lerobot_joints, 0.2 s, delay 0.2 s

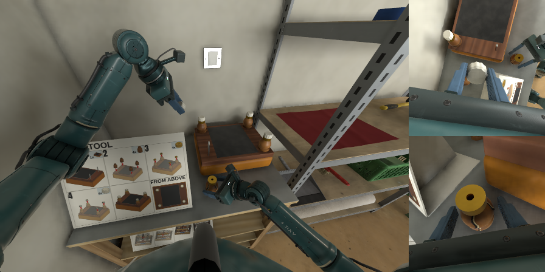R joints 9 27 -37 108 -136 44 -20, 439 -30 28, 47 67 -57, 82 -57 0, 72. L joints 72 22 -38 93 67 -103 152, 547 85 346, 33 -38 -86, -94 -21 -27, 35. Torso joints 424. Base. Head 0 39. Camera 115 0 563, 78 0 -63, 0 -100 0
{"right_j1.pos": 9.0, "right_j2.pos": 27.3, "right_j3.pos": -37.1, "right_j4.pos": 108.1, "right_j5.pos": -136.1, "right_j6.pos": 44.3, "right_j7.pos": -20.3, "right_grip.pos": 66, "left_j1.pos": 72.0, "left_j2.pos": 22.1, "left_j3.pos": -38.1, "left_j4.pos": 92.7, "left_j5.pos": 66.6, "left_j6.pos": -103.1, "left_j7.pos": 151.6, "left_grip.pos": 32, "t1.pos": 424.0, "forward.pos": 0.0, "left.pos": 0.0, "turn_left.pos": 0.0, "pan.pos": 0.1, "tilt.pos": 39.0}

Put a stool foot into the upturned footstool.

{"right_j1.pos": 7.1, "right_j2.pos": 30.5, "right_j3.pos": -35.6, "right_j4.pos": 112.3, "right_j5.pos": -135.0, "right_j6.pos": 45.0, "right_j7.pos": -19.4, "right_grip.pos": 66, "left_j1.pos": 72.0, "left_j2.pos": 22.1, "left_j3.pos": -38.1, "left_j4.pos": 92.7, "left_j5.pos": 66.6, "left_j6.pos": -103.1, "left_j7.pos": 151.7, "left_grip.pos": 20, "t1.pos": 424.1, "forward.pos": 0.0, "left.pos": -0.2, "turn_left.pos": 0.0, "pan.pos": 0.2, "tilt.pos": 39.0}
